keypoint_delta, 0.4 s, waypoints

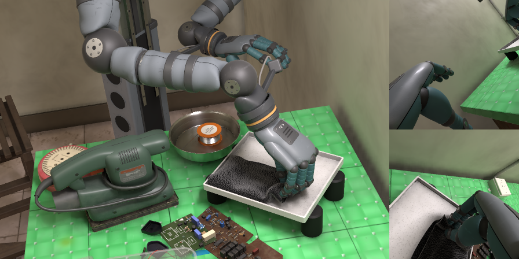R 100 768 871, -7 100 5, 85 9 -53, 4, tips 15 33 126, 21 53 126, 4 51 127, -13 47 122, -28 49 109. L 83 771 1227, 60 66 -46, -52 75 40, 96, tips 15 12 123, 21 -106 124, 4 -106 125, -13 -107 122, -28 -104 102. Camera 841, -6 59 81, 100 10 0

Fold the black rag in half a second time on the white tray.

R492473505505501496498500501t502521493i499491496m501492496r500500500l500500500 L500500500
